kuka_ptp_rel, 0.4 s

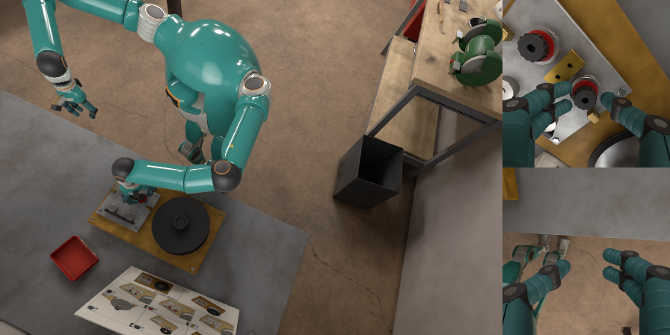R joints 111 80 -93 117 106 -79 128, 408 -245 209, -1 0 -100, 33 -94 0, 36, tips 0 -27 146, 12 26 147, -12 26 147. L joints 98 46 -87 91 -86 76 -147, 494 94 98, 1 0 -100, -84 54 -1, 31, tips 0 25 145, 12 -24 147, -12 -24 146. Torso joints 470. Base. Camera 612 509 1103, -43 -15 -89, -59 80 14

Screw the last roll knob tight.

R: PTP_REL {A1 -0.11, A2 -0.07, A3 -0.05, A4 -0.06, A5 -0.03, A6 0.06, A7 -0.04}
R: GRIP(36.0)
L: PTP_REL {A1 0.82, A2 -0.09, A3 -1.39, A4 -0.11, A5 0.88, A6 -1.11, A7 47.67}
L: GRIP(31.5)
